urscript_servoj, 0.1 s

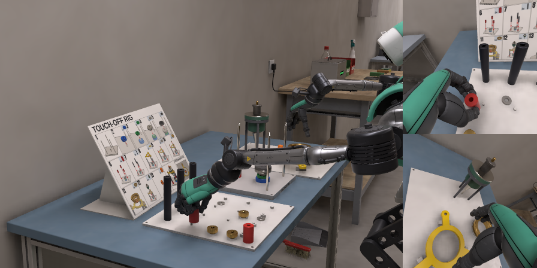R joints 91 67 -78 125 -127 96 -92, 488 -262 137, 0 -1 -100, 83 -56 0, 96, tips 15 -12 123, 21 106 124, 4 106 125, -13 107 122, -28 104 102. L joints 62 89 -67 99 74 -34 58, 543 455 59, 22 -37 -90, -86 -51 0, 20, tips 15 -29 124, 24 -64 125, 6 -64 125, -10 -40 57, -21 -40 52. Torso joints 225. Base. Camera -87 1592 587, 46 -86 -24, -88 -47 1
servoj([1.5857, 1.1610, -1.3700, 2.1797, -2.2181, 1.6701, -1.6062]) # right
rq_move(0) # right
set_thumb([0.015, -0.012, 0.123]) # right
set_index([0.021, 0.106, 0.124]) # right
set_middle([0.004, 0.106, 0.125]) # right
set_ring([-0.013, 0.107, 0.122]) # right
set_little([-0.028, 0.104, 0.102]) # right
servoj([1.0875, 1.5585, -1.1745, 1.7332, 1.2858, -0.5949, 1.0040]) # left
rq_move(201) # left
set_thumb([0.015, -0.029, 0.124]) # left
set_index([0.024, -0.064, 0.125]) # left
set_middle([0.006, -0.064, 0.125]) # left
set_ring([-0.010, -0.040, 0.057]) # left
set_little([-0.021, -0.040, 0.052]) # left
set_torso([0.225])
set_base([0.000, 0.000, 0.0000])

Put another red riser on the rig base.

servoj([1.5854, 1.1620, -1.3701, 2.1805, -2.2184, 1.6694, -1.6060]) # right
servoj([1.1450, 1.5920, -1.0960, 1.7838, 1.3332, -0.7305, 0.9960]) # left
rq_move(240) # left
set_thumb([0.017, -0.051, 0.117]) # left
set_index([0.022, -0.052, 0.122]) # left
set_middle([0.005, -0.053, 0.120]) # left
set_ring([-0.010, -0.042, 0.056]) # left
set_little([-0.021, -0.041, 0.051]) # left
